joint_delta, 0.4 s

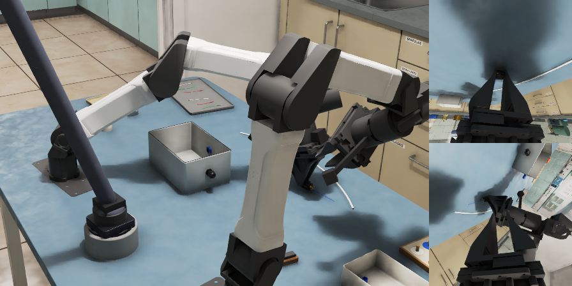R joints -4 8 104 57 36 -21, 372 -195 140, 17 79 -58, -46 59 66, 24. L joints 44 57 44 60 78 -39, 444 -81 17, 8 -37 -92, 99 9 5, 16. Camera -482 -843 694, 59 67 -45, 76 -65 1

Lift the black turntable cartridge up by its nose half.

R500500500500500500501 L501397638416486387498
